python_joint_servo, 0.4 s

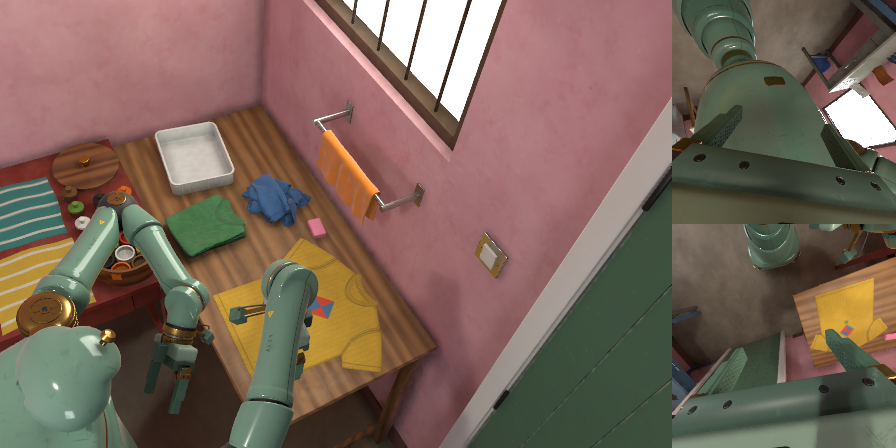R joints 137 3 -103 64 -91 124 -163, 443 4 579, 0 0 -100, 0 100 0, 110. L joints 90 59 -90 139 -69 68 54, 217 86 364, -48 -63 -61, 29 -77 57, 110. Torso joints 391. Base. Camera 180 -521 1672, 34 54 -77, 91 -40 12
right.servo_j([2.399, 0.049, -1.802, 1.119, -1.583, 2.173, -2.852])
right.gripper.move(0.110)
left.servo_j([1.578, 1.032, -1.564, 2.418, -1.199, 1.178, 0.948])
left.gripper.move(0.110)
torso.move(0.391)
base.move(0.000, 0.000, 0.000)

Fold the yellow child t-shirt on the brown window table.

right.servo_j([2.402, 0.048, -1.802, 1.116, -1.583, 2.176, -2.856])
left.servo_j([1.705, 0.901, -1.662, 2.436, -1.608, 1.458, 1.039])
torso.move(0.389)
